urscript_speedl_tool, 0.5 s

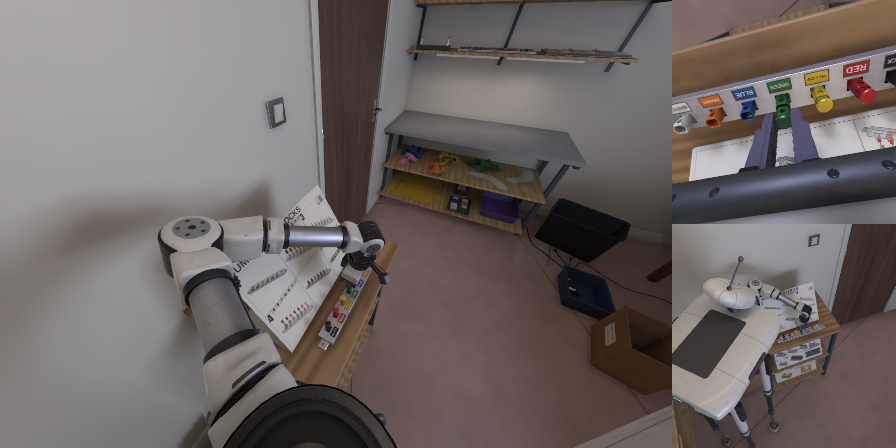R 46 612 411, -15 98 9, -47 1 -88, 17. Base. Camera 681, 0 66 75, 100 0 0

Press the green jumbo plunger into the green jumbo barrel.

speedl(in_tool([0.004, 0.000, 0.025, 0.00, 0.00, 0.00]), a=5)
rq_move(255)
set_base([0.000, 0.000, 0.000])
